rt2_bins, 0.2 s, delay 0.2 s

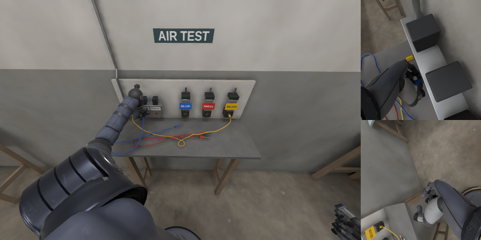R 494 -259 149, 63 74 -25, 27 -51 -82, 13, tips 18 27 107, 18 67 107, 6 43 75, -10 40 66, -21 39 59. L 455 639 75, 57 -15 -81, 55 -66 51, 0, tips 15 -36 105, 18 -58 108, 6 -45 62, -10 -43 56, -22 -42 51. Base. Head 39 42. Camera 109 50 606, 58 47 -67, 63 -77 0

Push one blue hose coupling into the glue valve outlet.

0 128 128 128 128 128 128 219 128 128 128 128 128 128 128 128 128 128 128 128 128 128 128 120 123 128 128 128 128 255 124 146 140 124 110 142 128 128 128 128 128 128 128 128 128 128 128 128 128 128
